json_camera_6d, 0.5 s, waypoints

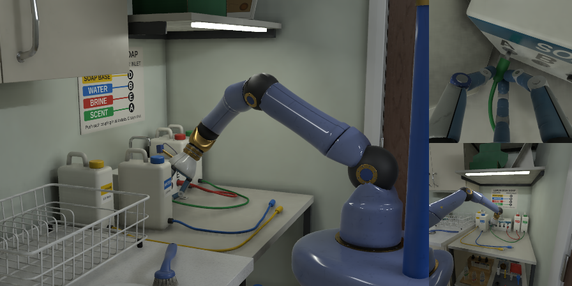R -160 162 1633, -57 82 -7, 40 35 85, 10, tips 0 -16 149, 7 10 147, -6 10 146. Camera 1389, -1 -98 -17
{"arm": {"position": [-0.160, 0.162, 1.633], "rotation": [-0.717, -0.459, 0.524, 0.396, 0.350, 0.849], "gripper": 0.010, "thumb": [0.000, -0.016, 0.149], "index": [0.007, 0.010, 0.147], "middle": [-0.006, 0.010, 0.146]}}

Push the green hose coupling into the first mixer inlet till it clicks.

{"arm": {"position": [-0.172, 0.161, 1.639], "rotation": [-0.715, -0.462, 0.525, 0.397, 0.350, 0.848], "gripper": 0.013, "thumb": [0.000, 0.016, 0.128], "index": [-0.004, -0.013, 0.134], "middle": [0.003, -0.013, 0.134]}}
